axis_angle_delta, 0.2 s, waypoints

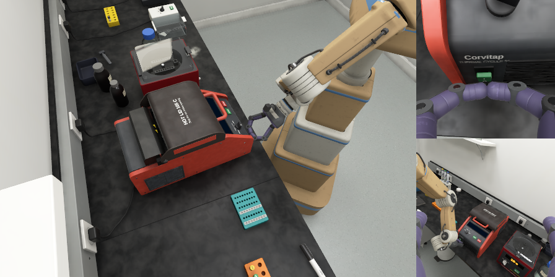R 260 -88 685, 19 96 -19, 97 -15 20, 126, tips 0 -74 146, 0 74 147. L 284 396 59, 51 59 -62, 75 -66 -1, 0, tips 0 8 130, 0 -5 130. Camera 202 936 878, 23 -48 -85, -91 -42 -1

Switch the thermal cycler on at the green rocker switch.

right position: 0.0 0.0 0.0; rotation: -1.00 -0.01 -0.06 0.1
left position: 0.4 0.7 0.1; rotation: -0.30 0.76 0.58 0.1; thumb: 0.0 -0.2 -0.1; index: 0.0 0.2 -0.2
